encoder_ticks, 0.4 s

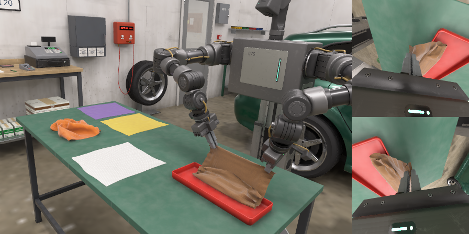R joints 86 14 -101 97 -62 16 88, 428 -10 932, -32 31 -89, -94 1 34, 6. L joints 91 43 -108 105 -66 22 65, 430 241 930, -33 -31 -89, 94 0 -34, 2. Torso joints 785. Base. Camera 1288 619 1389, -67 -67 -31, -72 69 5
3031,2204,897,3150,1343,2233,3055,6,3080,2537,818,3237,1298,2299,2788,2,785,0,0,2048

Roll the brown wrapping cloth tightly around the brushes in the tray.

3051,2197,895,3146,1333,2221,3048,6,3097,2532,822,3238,1291,2281,2786,5,785,0,0,2048
